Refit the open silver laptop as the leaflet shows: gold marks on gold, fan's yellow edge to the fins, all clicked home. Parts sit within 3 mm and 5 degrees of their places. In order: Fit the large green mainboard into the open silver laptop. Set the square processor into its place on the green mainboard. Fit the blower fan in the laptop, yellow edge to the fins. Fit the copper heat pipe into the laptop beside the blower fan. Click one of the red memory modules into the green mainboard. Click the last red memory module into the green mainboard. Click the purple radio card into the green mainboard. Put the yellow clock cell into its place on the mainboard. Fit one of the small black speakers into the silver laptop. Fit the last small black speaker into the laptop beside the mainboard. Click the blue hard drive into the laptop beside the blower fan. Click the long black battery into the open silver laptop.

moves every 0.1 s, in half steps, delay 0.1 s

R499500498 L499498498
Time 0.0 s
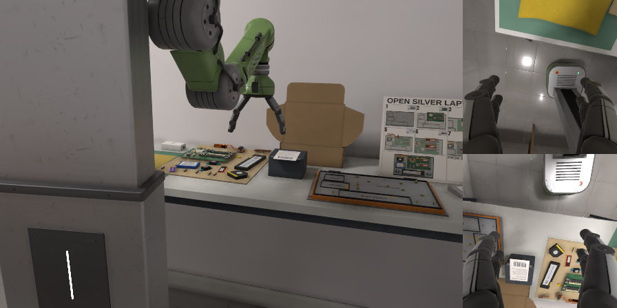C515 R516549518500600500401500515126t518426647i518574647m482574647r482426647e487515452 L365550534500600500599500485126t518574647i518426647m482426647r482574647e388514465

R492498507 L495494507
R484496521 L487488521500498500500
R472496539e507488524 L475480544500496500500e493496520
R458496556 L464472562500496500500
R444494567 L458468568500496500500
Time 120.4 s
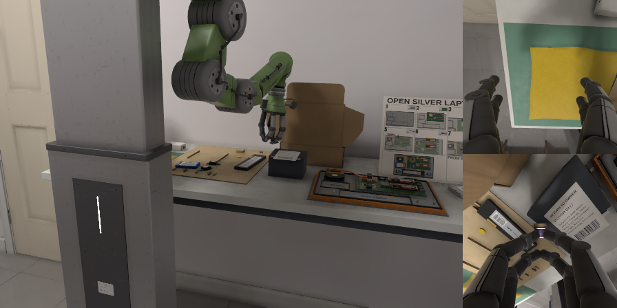C515 R535570577487599496538501408005t518492646i518514647m482506646r482495646e500526517 L378567625500600500596500471126t518574647i518426647m482426647r482574647e391533554

R620492449497548508500
R619494445499548508500e568480505
R618496441499544508500e570470498 Le500502500
R613500435501540507500
R606506427501536507500
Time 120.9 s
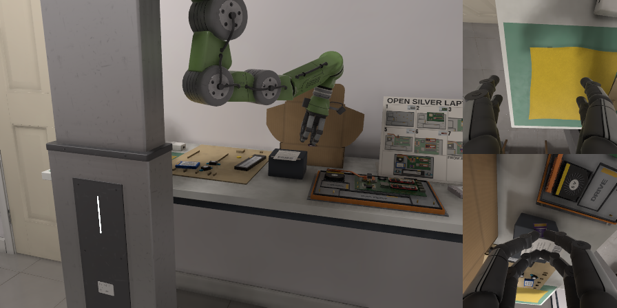C515 R566569564476597501496500400005t518492646i518514647m482506646r482495646e518519520 L378567625500600500596500471126t518574647i518426647m482426647r482574647e391533554

R599512419501532504500
R587522411500522503500
R572530403500514500500
R557536401500508500500
R545540405
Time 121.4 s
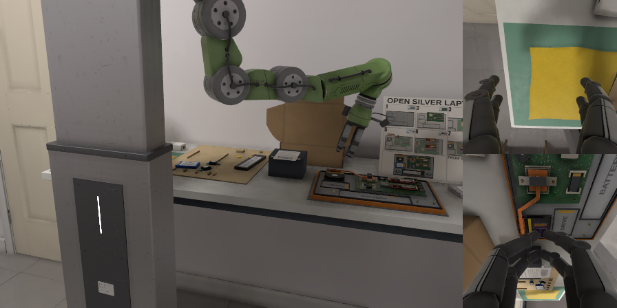C515 R590573542472596509471500404005t518492646i518514647m482506646r482495646e534518513 L378567625500600500596500471126t518574647i518426647m482426647r482574647e391533554

R532542424
R524538445
R514530467
R506522482
Rt500506498i500490496m500493497r500507497
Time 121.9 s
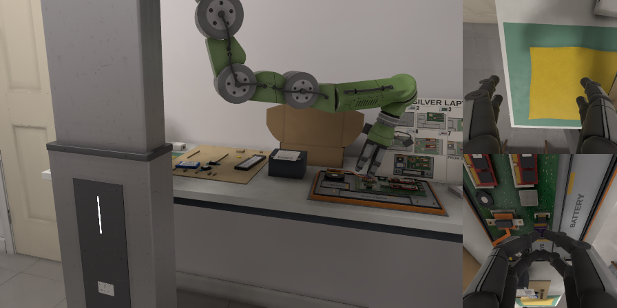C515 R599583524472595509470500405005t518492646i518514647m482506646r482495646e540521507 L378567625500600500596500471126t518574647i518426647m482426647r482574647e391533554

R499502498t500504498i500494497m500496498r500504498
hold
Rt500504498i500494498
Re497484500
hold
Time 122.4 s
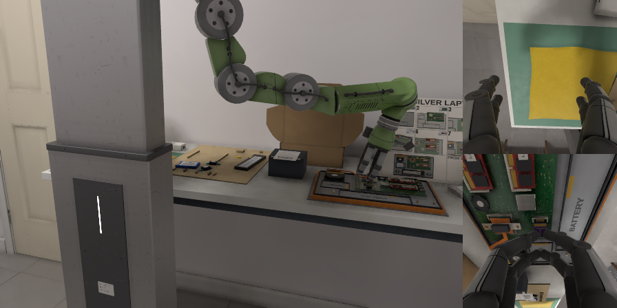C515 R599585524472596509470500405005t518492646i518513646m482507646r482494646e540522507 L378567625500600500596500471126t518574647i518426647m482426647r482574647e391533554

hold
Re497492500
hold
hold
hold
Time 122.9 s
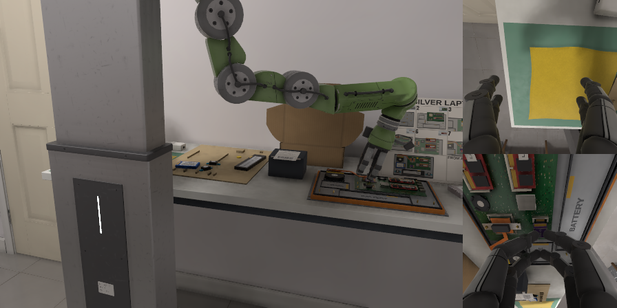C515 R599585524472596509470500405005t518492646i518513647m482507646r482494646e540520507 L378567625500600500596500471126t518574647i518426647m482426647r482574647e391533554

hold
R496498498
R494498500
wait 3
R499502498503500500500
R499508498
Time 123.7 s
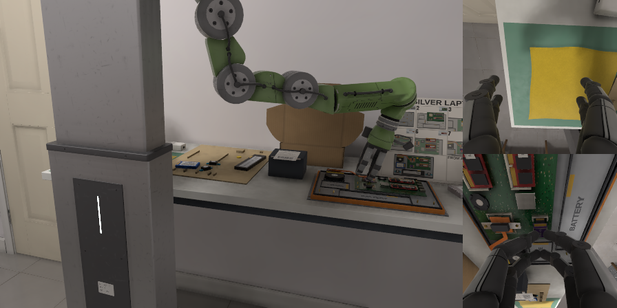C515 R599585524472596509470500405005t518492646i518513647m482507646r482494646e540521507 L378567625500600500596500471126t518574647i518426647m482426647r482574647e391533554

R496512498503500500500
R497512500
R499512498
R499508498
R496506498
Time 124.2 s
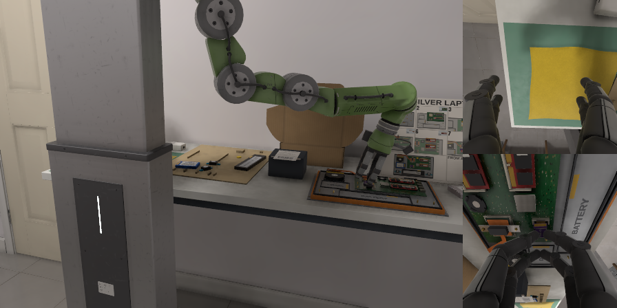C515 R599588524472595510470502405005t518492646i518513647m482507646r482494646e540522506 L378567625500600500596500471126t518574647i518426647m482426647r482574647e391533554

R497504500
hold
hold
Rt500505499i500493498m500495498r500505498
hold
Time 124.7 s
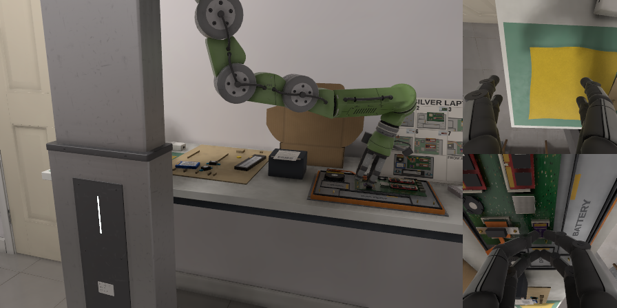C515 R599589524472595510470502405005t518492646i518513647m482507646r482494646e540523506 L378567625500600500596500471126t518574647i518426647m482426647r482574647e391533554

Rt500506498i500492497m500494497r500507497
Rt500506497i500490496m500492497r500508496
Rt500507496i500489495m500491496r500509495
Rt500508496i500487495m500490496r500510495
Rt500509496m500489495r500511495
R499506498i500486495
R499514498i500486494m500489495
R499524498
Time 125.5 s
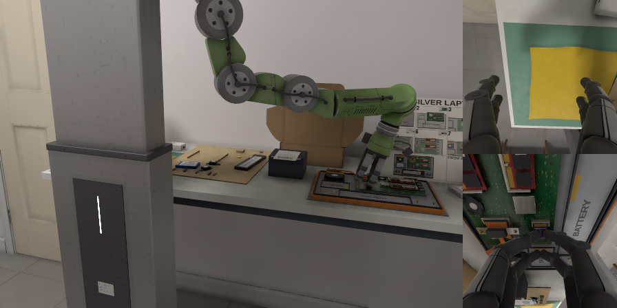C515 R599589524472596510470502405005t518492646i518514647m482506645r482495646e540523506 L378567625500600500596500471126t518574647i518426647m482426647r482574647e391533554

R499534498
R499538498
R499542498
R499544498
hold
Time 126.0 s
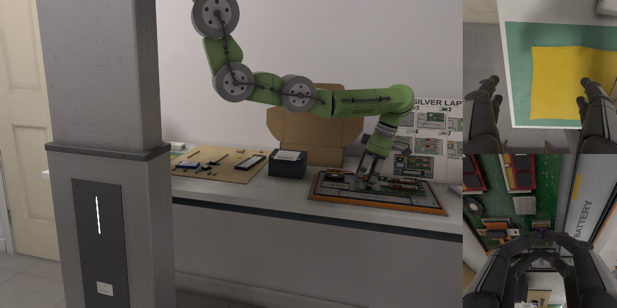C515 R599590524475596510470502405006t517494645i518516645m482506645r482495646e541524507 L376568625501600500596499471126t518574647i518426647m482426647r482574647e391533554

hold
R499528496
R499514496
R497504497
R497496497
R499494498
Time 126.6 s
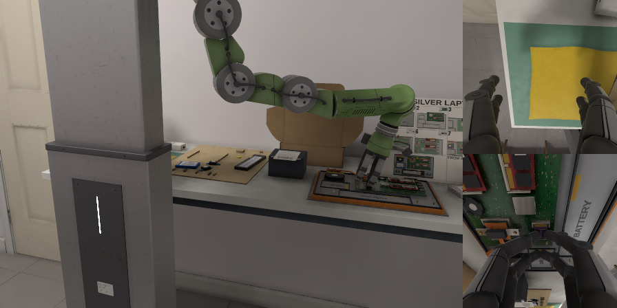C515 R599590524473596510470502405005t517493646i518515646m482506645r482495646e540524506 L378568625500600500596500471126t518574647i518426647m482426647r482574647e391533554

R499494498
hold
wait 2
Rt501508496i500487495m500491495r500510495
R497494500t501502498i500492497m500497498r500502498
R497492500t501495500i500498500m500505501r500494501
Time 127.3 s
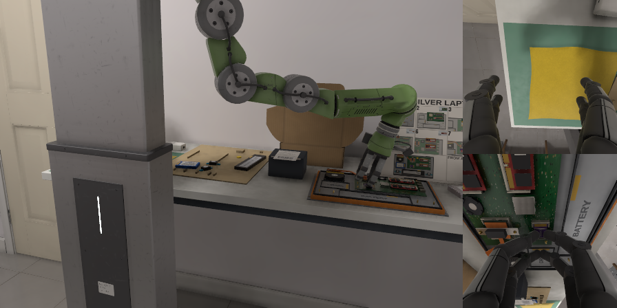C515 R599589524472595510470502405005t518493647i518514646m482506645r482495646e540523506 L378567625500600500596500471126t518574647i518426647m482426647r482574647e391533554

R497490500t500493500i500501500m500508501r500491501
R499488498
R497488500
R492478507500502500500
R483466517500506500500
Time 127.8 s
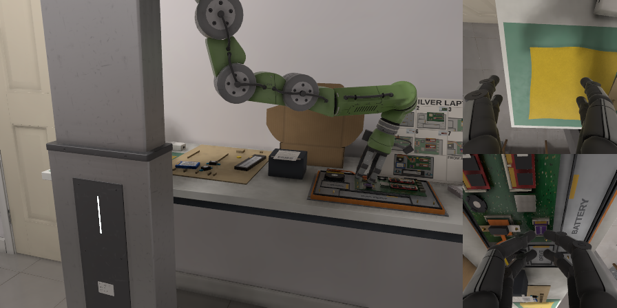C515 R599587524472595511470502405012t518486646i518514646m482514646r482486646e540522506 L378567625500600500596500471126t518574647i518426647m482426647r482574647e391533554

R466458543500518500500
R447454567500530500500
R433452584499542498500
R428450594499552498500
R425450597497560500500
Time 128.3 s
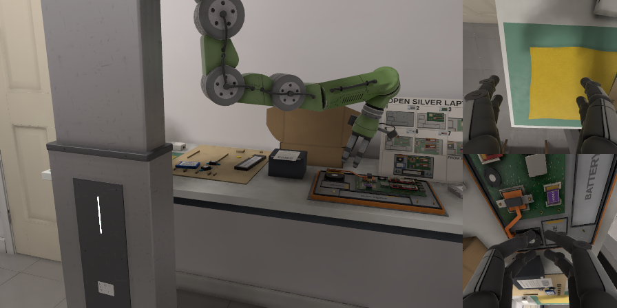C515 R589577537476596515451502413013t518486646i518515647m482514646r482486646e530523509 L378567625500600500596500471126t518574647i518426647m482426647r482574647e391533554

R425450597498564501500
R422456596500568500500e442530513
R418462595500570500500e442526513
R411472593498570501500e444524511
R406478590498570501500
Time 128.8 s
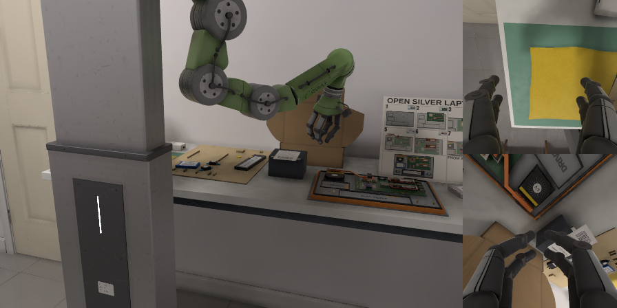C515 R570565563490597524411502454013t518486646i518515647m482514646r482486646e513530513 L378567625500600500596500471126t518574647i518426647m482426647r482574647e391533554

R399492585498568501500
R395504577498564501500
R393522569500558503500
R391532560500554503500
R390542556500544503500
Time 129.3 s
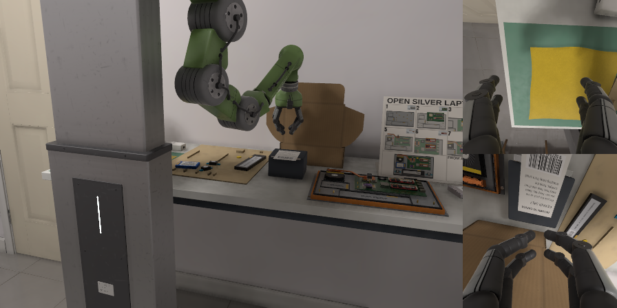C515 R544564585504597523401502511013t518486646i518515647m482514646r482486646e501539516 L378567625500600500596500471126t518574647i518426647m482426647r482574647e391533554

R391546554500532503500
R396548560500518503500
R406548568
R423544577
R442538582
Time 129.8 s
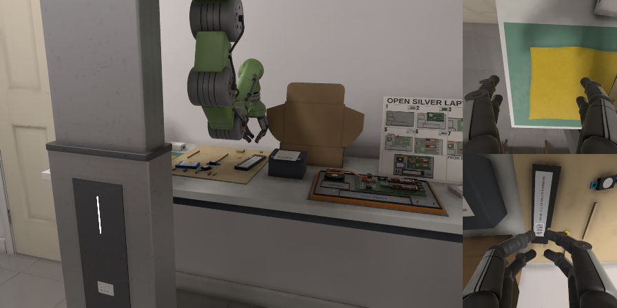C515 R519575600509597521406501535013t518486646i518515647m482514646r482486646e493547521 L378567625500600500596500471126t518574647i518426647m482426647r482574647e391533554

R462534575
R477532559
R489528536
R497522515
R503512503
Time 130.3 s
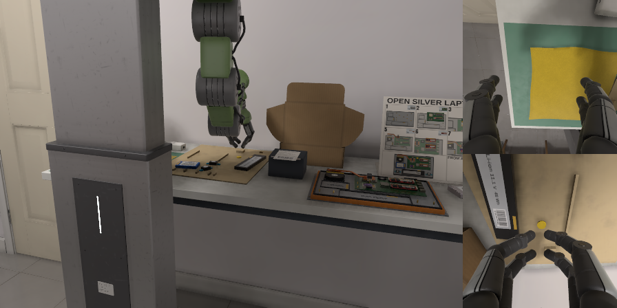C515 R507586619509597520406501535013t518486646i518515647m482514646r482486646e492547533 L378568625500600500596500471126t518574647i518426647m482426647r482574647e391533554

hold
hold
hold
hold
hold
hold
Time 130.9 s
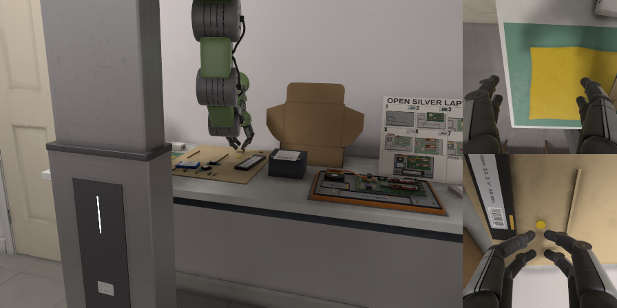C515 R507587620508597521406500535013t518486646i518515647m482514646r482486646e492547533 L378567625500600500596500471126t518574647i518426647m482426647r482574647e391533554

hold
hold
R503500497
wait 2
R500498497
hold
R500500497
R499514498
R497528500
R496530501
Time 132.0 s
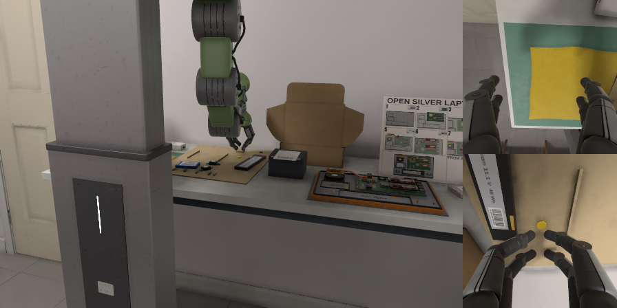C515 R507589620508597521406500535013t518486646i518515647m482514646r482486646e492548532 L378567625500600500596500471126t518574647i518426647m482426647r482574647e391533554

R497524500
R499518498
R500512497
R500506497
hold
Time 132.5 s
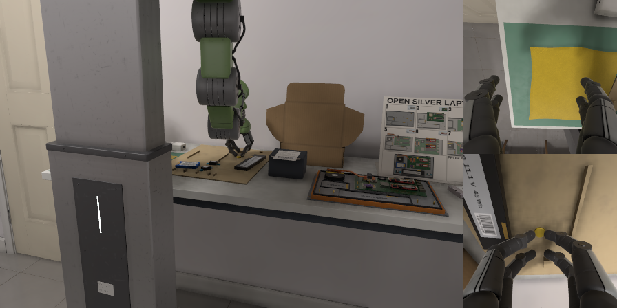C515 R507595620508597521406501535013t518486646i518515647m482514646r482486646e492549532 L378568625500600500596500471126t518574647i518426647m482426647r482574647e391533554

hold
Rt500502500m500498500r500502500
Rt500505500m500496500r500505500
hold
Rt500499500m500496500r500505500
Rm500496500r500505500
Rm500496500r500505500
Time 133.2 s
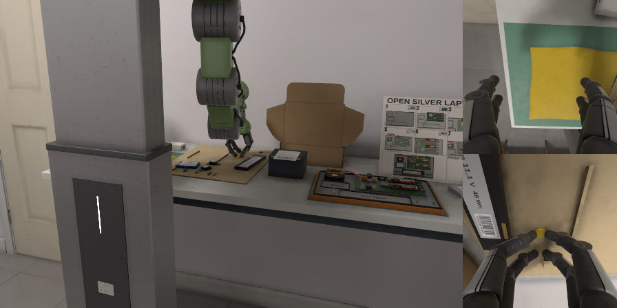C515 R507595620508597521406500535011t518488647i518515647m482511646r482490647e492549532 L378567625500600500596500471126t518574647i518426647m482426647r482574647e391533554

Rm500496500r500505500
Rt500501500i500499500m500499500r500501500
Rt500504498i500494498m500495497r500505497
Rt500506498i500491497m500492496r500508496
hold
